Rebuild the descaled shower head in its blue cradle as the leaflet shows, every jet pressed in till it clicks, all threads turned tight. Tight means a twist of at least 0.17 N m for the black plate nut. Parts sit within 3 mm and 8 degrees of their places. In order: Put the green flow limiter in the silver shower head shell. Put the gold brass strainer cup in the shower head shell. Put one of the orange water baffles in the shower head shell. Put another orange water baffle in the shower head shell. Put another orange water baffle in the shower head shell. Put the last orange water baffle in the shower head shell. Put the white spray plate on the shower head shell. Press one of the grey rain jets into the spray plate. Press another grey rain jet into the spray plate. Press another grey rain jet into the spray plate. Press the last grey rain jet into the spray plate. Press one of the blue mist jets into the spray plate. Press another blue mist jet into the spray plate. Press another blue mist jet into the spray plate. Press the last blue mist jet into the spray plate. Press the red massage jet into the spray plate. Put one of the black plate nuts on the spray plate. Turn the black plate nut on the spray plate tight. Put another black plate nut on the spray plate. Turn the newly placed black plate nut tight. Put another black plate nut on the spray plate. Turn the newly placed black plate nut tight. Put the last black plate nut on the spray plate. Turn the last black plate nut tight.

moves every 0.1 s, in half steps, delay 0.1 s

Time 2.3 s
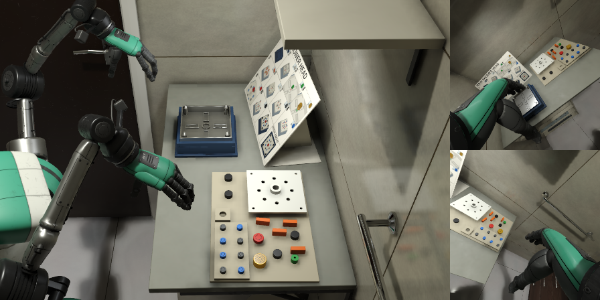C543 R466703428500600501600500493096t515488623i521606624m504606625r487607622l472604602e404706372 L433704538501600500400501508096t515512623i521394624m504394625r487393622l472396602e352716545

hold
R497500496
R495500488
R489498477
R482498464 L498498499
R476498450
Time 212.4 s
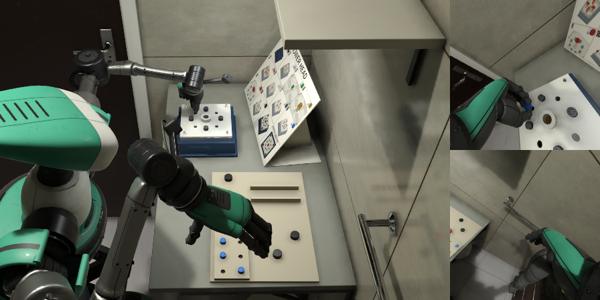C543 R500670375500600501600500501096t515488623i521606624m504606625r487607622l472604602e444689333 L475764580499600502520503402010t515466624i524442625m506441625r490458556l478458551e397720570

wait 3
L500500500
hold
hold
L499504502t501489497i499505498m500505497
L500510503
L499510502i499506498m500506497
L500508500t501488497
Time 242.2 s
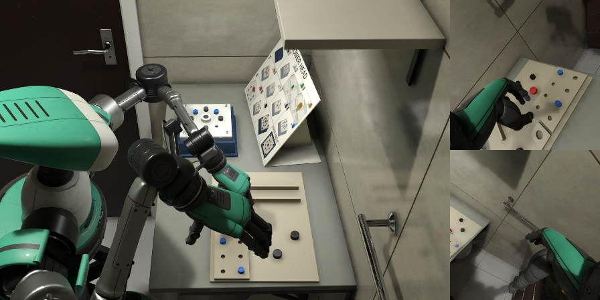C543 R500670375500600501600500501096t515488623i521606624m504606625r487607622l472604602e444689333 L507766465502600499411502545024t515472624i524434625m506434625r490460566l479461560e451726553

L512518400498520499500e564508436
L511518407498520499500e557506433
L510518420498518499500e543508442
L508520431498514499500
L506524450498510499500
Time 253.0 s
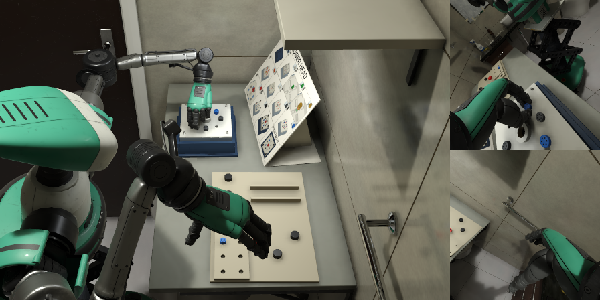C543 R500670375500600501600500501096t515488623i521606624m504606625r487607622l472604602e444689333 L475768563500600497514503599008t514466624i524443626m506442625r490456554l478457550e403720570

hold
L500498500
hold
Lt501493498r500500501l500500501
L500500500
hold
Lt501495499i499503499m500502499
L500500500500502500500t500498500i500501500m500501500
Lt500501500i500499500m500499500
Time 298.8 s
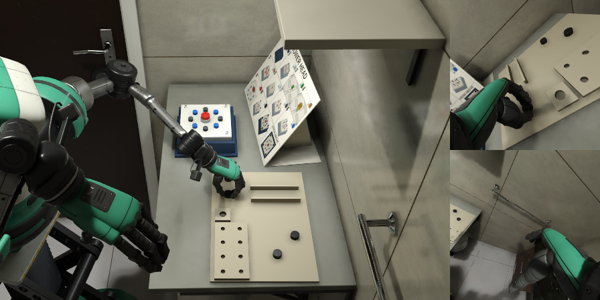C543 R462654361500600501598500482096t515488623i521606624m504606625r487607622l472604602e397673333 L503784502503600501400503500016t515469624i524440625m506436625r490460563l479461557e418725563

L500486500i498508498r500500497
L499474502500498500500r500500497l500500498
L493464517r500500497l500500498
L485460535500498500500
L475458557498496499500t502486496r500499497l500499498
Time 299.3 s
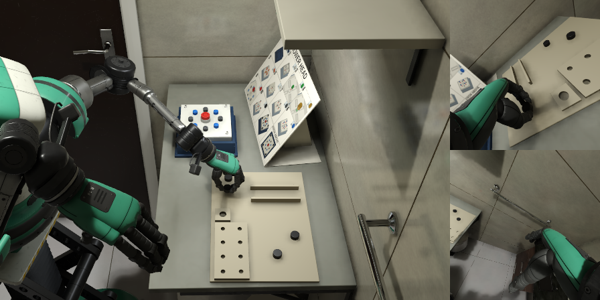C543 R462655361500600501598500482096t515488623i521606624m504606625r487607622l472604602e397673333 L502778505503600501400503499016t515469624i524440626m507437625r490460559l479461553e416720566

L467460576499494502500
L462460589500492500500
L459462594500492500500e425394520
L457466598499492502500r500499499l500499499
L457466598499492502500
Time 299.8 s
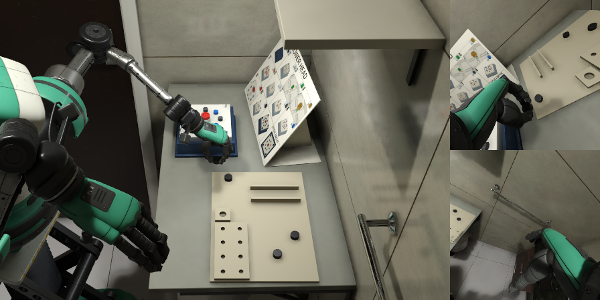C543 R462654361500600501598500482096t515488623i521606624m504606625r487607622l472604602e397673333 L491768528503600500400503492016t515469624i524440626m507437625r490459557l478459552e398694572

L456470599499494502500
L456472599500494500500r499498499l500499500
L455474601500492500500
L455476601502492501500
L457478602502492501500
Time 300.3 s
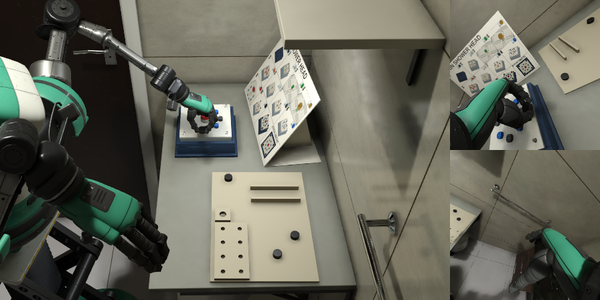C543 R462654361500600501598500482096t515488623i521606624m504606625r487607622l472604602e397673333 L480761555503600500401503486016t516469624i524440626m507437625r490457556l478458551e381674567

L458480600499492502500e458466477
L457484598499492502500e458488486
L458488596500492500500
L461498586500494500500
L467510571501496503500
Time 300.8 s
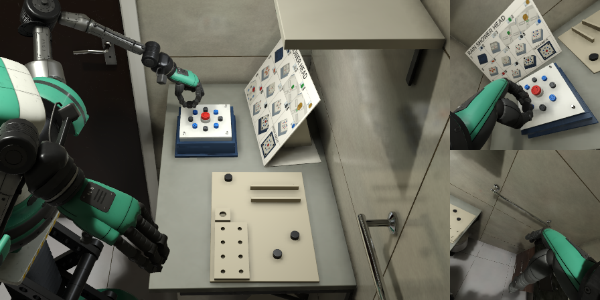C543 R462654361500600501598500482096t515488623i521606624m504606625r487607622l472604602e398673333 L469757580503600500402503479016t516469624i524440626m507437625r490457556l478458551e370671564

L477522549501496503500
L489532528
L496530511
L498520503
L499510502
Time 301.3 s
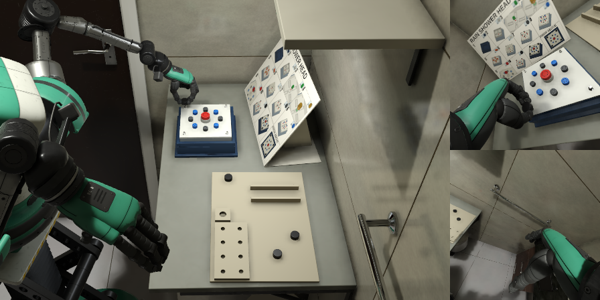C543 R462654361500600501598500482096t515488623i521606624m504606625r487607622l472604602e398673333 L465764588502600500403502477016t516469624i524440626m507437625r490457556l478458551e369675565

hold
hold
hold
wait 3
Le495506502
Le484522505
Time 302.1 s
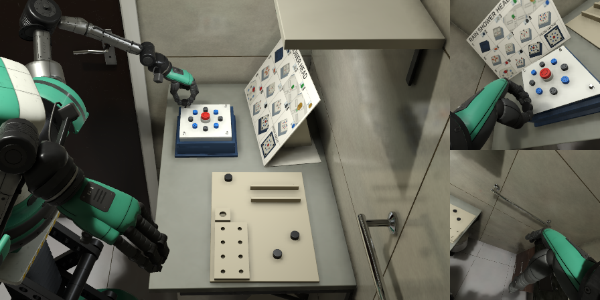C543 R462654361500600501598500482096t515488623i521606624m504606625r487607622l472604602e398673333 L465764588502600500403502477016t516469624i524440626m507437625r490457556l478458551e369676566

Le477534508
Le475540509
Le477542508
Le478544506
Le479544504
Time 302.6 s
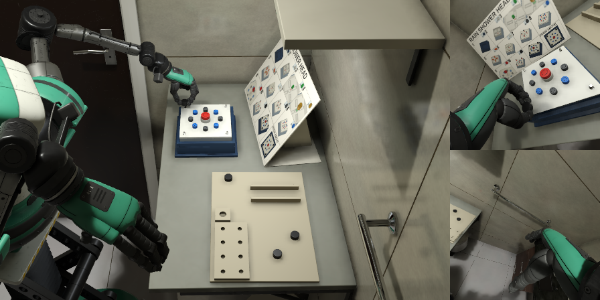C543 R462654361500600501598500482096t515488623i521606624m504606625r487607622l472604602e397673333 L465764588502600500403502477016t516469624i524440626m507437625r490457556l478458551e364686568

hold
hold
hold
L501502498
L504504497
L504508497
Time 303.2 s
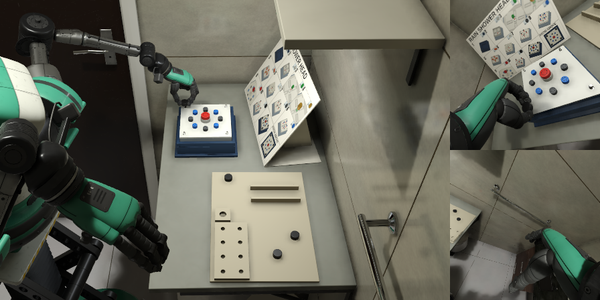C543 R462654361500600501598500482096t515488623i521606624m504606625r487607622l472604602e397673333 L466765587502600500403502477016t516469624i524440626m507437625r490457556l478458551e363690568

L503508499
L500508500
L499508502
L499508502
L499508502500500500500
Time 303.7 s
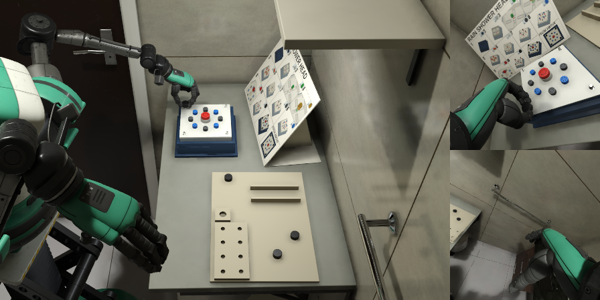C543 R462654361500600501598500482096t515488623i521606624m504606625r487607622l472604602e397673333 L466766587502600500403502477016t516469624i524440626m507437624r490457556l478458551e364690568

hold
Lm499505499
hold
L499504502
L499502502
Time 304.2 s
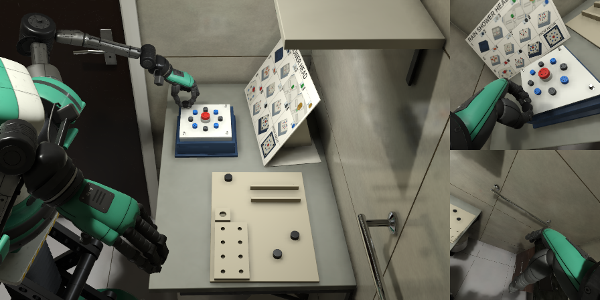C543 R462655361500600501598500482096t515488623i521606624m504606625r487607622l472604602e397673333 L466766587503600500403503477016t516469624i524440626m506437624r490457556l478458551e363690568

L502504501
L503504499
L501504498
L499504497
L497504498
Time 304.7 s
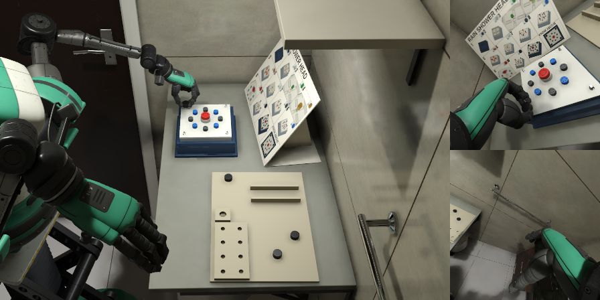C543 R462654361500600501598500482096t515488623i521606624m504606625r487607622l472604602e397673333 L466766587503600500403503477016t516469624i524440626m506437625r490457556l478458551e364690568

L494502499
L493502501
L494504503
L497504505
L502504505
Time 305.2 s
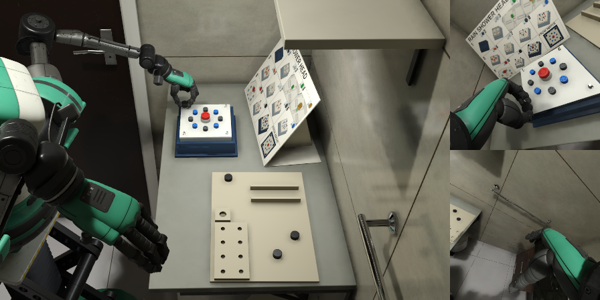C543 R462654361500600501598500482096t515488623i521606624m504606625r487607622l472604602e397673333 L466766587503600500403503477016t516469624i524440626m506437625r490457556l478458551e363689568

L504504505t500486496
L505504503
L505504498
L503502495
L499500497
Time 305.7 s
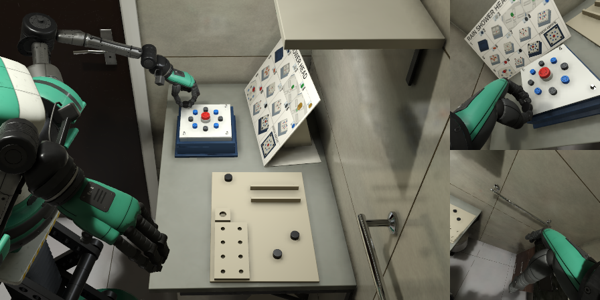C543 R462654361500600500598500482096t515488623i521606624m504606625r487607622l472604602e398673333 L467767588502600500403502477016t514469624i524441626m506437625r490457556l478458551e364690569

L497500498
L497502498
hold
hold
hold
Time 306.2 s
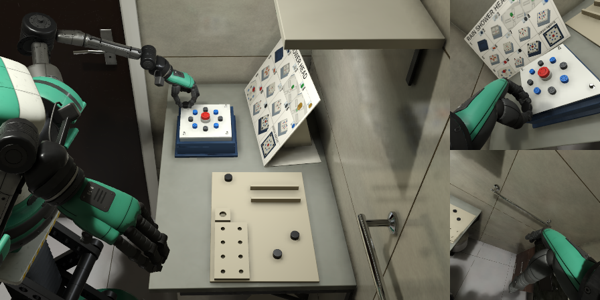C543 R462654361500600500598500482096t515488623i521606624m504606625r487607622l472604602e397673333 L466767587502600500403502477016t514469624i524440626m506437625r490457556l478458551e364690568

hold
L498502499
L498504499
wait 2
L500500500500510504500
L500498500499524506500e500522504
L498498499500538504500
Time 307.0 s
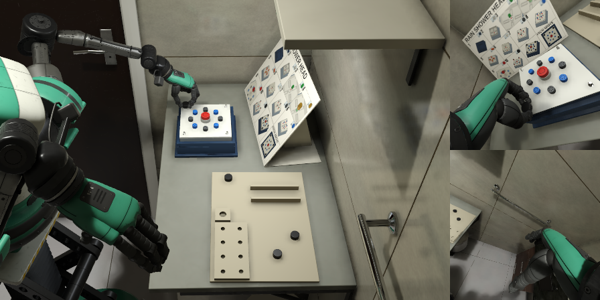C543 R462654361500600501598500482096t515488623i521606624m504606625r487607622l472604602e397673333 L466767588501600500401501485016t515469624i524440626m506437625r490457556l478458551e364691569

L497500501499550502500
L497500501499568502500t503486496
L497498501500584500500
L497500501498596499500
L498500503499604502500
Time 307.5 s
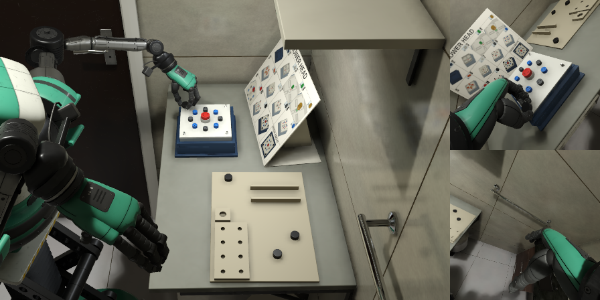C543 R462654361500600501598500482096t515488623i521606624m504606625r487607622l472604602e397673333 L466767588501600500412501548016t516469624i524440626m506437625r490457556l478458551e370704572

L498498503499608502500
L499498502499610502500
L501500503500610500500t499486496
L501498503500608500500
L501498503501608503500
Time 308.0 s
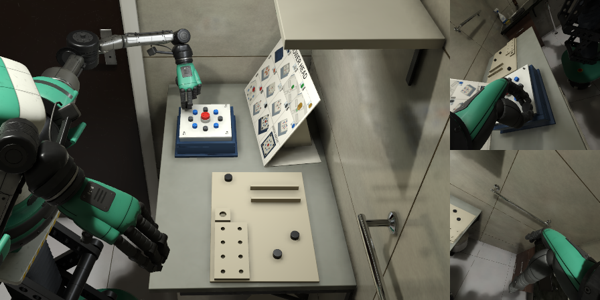C543 R462654361500600500598500482096t515488623i521606624m504606625r487607622l472604602e397673333 L466767589501600499492501600016t516469624i524440626m506437625r490457556l478458551e398706573

L502498501501610503500
L503498499501602503500
L501498498502590501500
L501498498502582501500
Re500502500 L501498498502572501500e520486493
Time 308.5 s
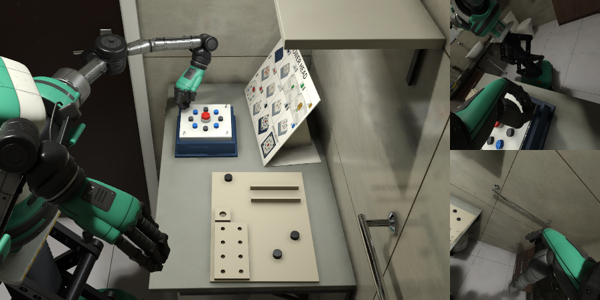C543 R462654361500600500598500482096t515488623i521606624m504606625r487607622l472604602e398673333 L466767589500600499572501569016t516469624i524440626m506437625r490457556l478458551e415706568

L501498498502560501500
L500496500502540501500
L500498500
L500500500
Lt498486496m501505498
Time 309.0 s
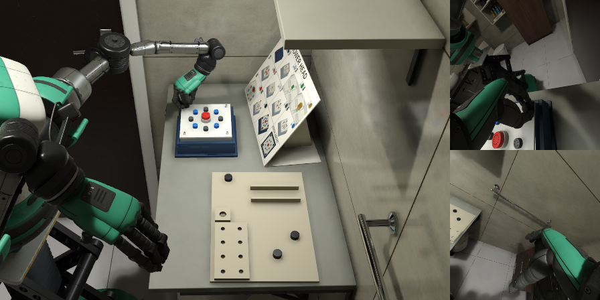C543 R462654361500600500598500482096t515488623i521606624m504606625r487607622l472604602e398673333 L466767589499600499589501546016t516469624i524440626m506437625r490457556l478458551e416705567

hold
Lt499489497i499507498m500504499e499494502
L499498497t500496499i500503499m499502499
L502498497501496498500t501500500i500499500m499500500
L501496498501478498500t501501500i500498500m500499500
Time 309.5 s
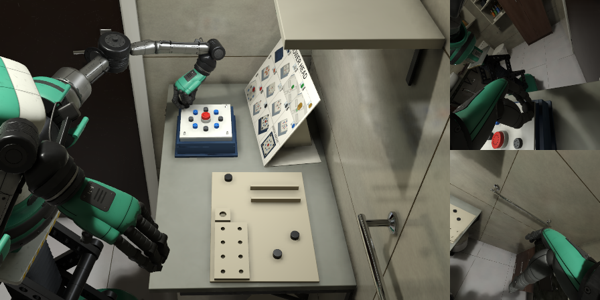C543 R462654361500600500598500482096t515488623i521606624m504606625r487607622l472604602e398673333 L466767589499600500588501547018t516471625i525439626m506437625r490457556l478458551e416704568

L501496498501456498500t500501500i499498500m500498500
L498496499500430500500t500502500i499498500m500498500
L498498499500410500500t500505500i499495500m500495500r500501501l500500501
L497500501501400498500t499507499i499491499m500494500r500502504l501502503
L497500501501398498500t499504499i500493499m500496500r500501503l501503504
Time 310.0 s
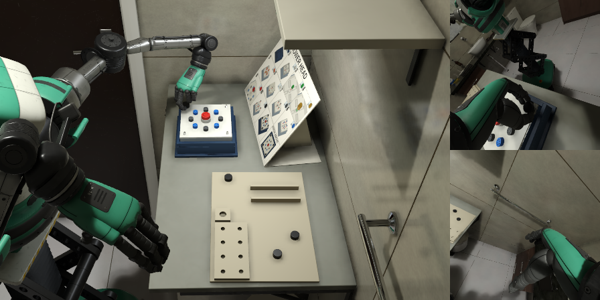C543 R462655361500600501598500482096t515488623i521606624m504606625r487607622l472604602e398673333 L467767588500600500541500591029t516476625i523432626m506431625r490458557l478458552e410706570

L497500501501398498500t499501500i500497500r500501506l500501504e414526519
L497500501500398500500l500500502
L498502499501398498500i500501500r500500502l500500502
L498500499501398498500m501500500r500500502
L498498499501398498500r500500502l501500502e395534492
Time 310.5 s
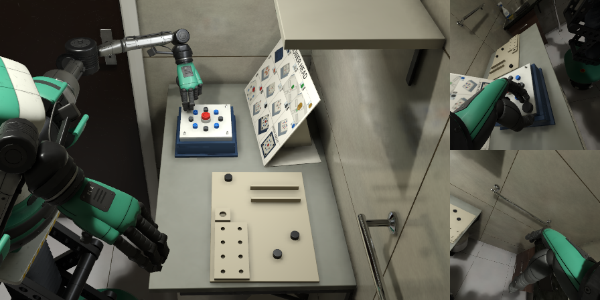C543 R462654361500600501598500482096t515488623i521606624m504606625r487607622l472604602e398673333 L466767588499600500450500587033t515477625i523430625m506429625r490459563l478460557e385713573

L498500499501398498500
L498500499504398497500r500500502l501500502
L498500499503398499500
L501498498502404497500r500501501e438482484
L501498498502412497500l500501501
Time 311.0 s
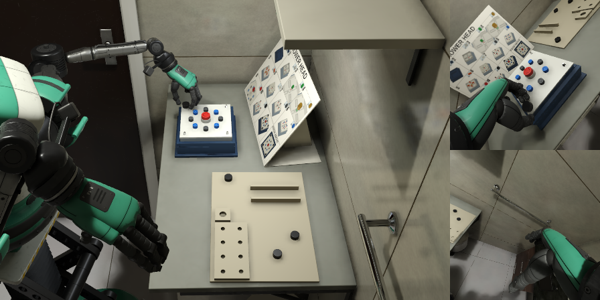C543 R462654361500600501598500482096t515488623i521606624m504606625r487607622l472604602e397673333 L466767588500600500401500513033t515477625i523430625m507429625r490459566l479460559e363713569

L501498498501416498500e474480493
L503498499500414500500e492494498
L502500501500412500500
L500500500503406499500e525500509
L500500500503400499500
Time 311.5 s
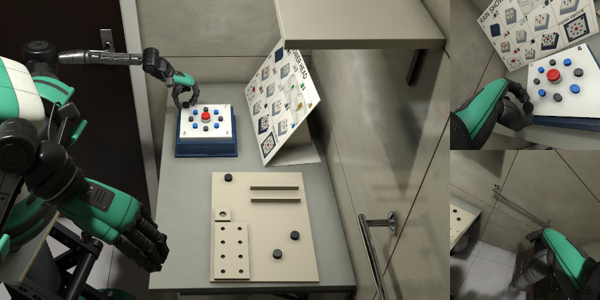C543 R462654361500600500598500482096t515488623i521606624m504606625r487607622l472604602e398673333 L466767588500600500422500437033t515477625i523430625m507429625r490460566l478461560e362711569

L503498502503398499500e565504520
L502500501502396501500
L502500501500396500500
L502500501500396500500
L500500500501396503500
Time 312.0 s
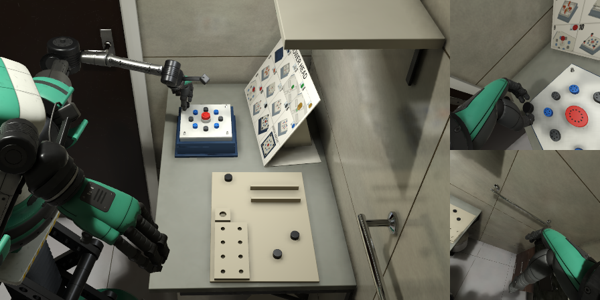C543 R462654361500600500598500482096t515488623i521606624m504606625r487607622l472604602e398673333 L467767588502600500504500400033t515477625i523430625m507429625r490460566l478461560e382710573

L500500500500398504500
L500498500501398503500
L500498500499402502500
L498498499499418502500
L498498499499440502500
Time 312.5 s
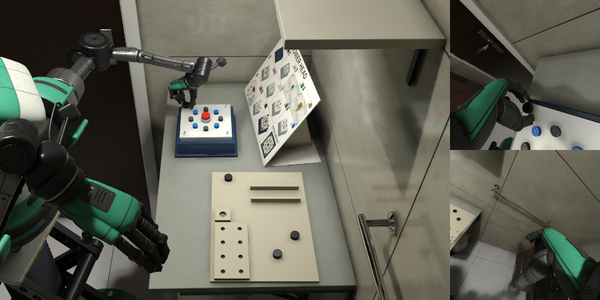C543 R462654361500600500598500482096t515488623i521606624m504606625r487607622l472604602e398673333 L467767588500600500580500440033t515477625i523430625m507429625r490460566l478461560e404706572

L500498500500468500500
hold
L498500499
hold
Lt500496500i500503500m500503500
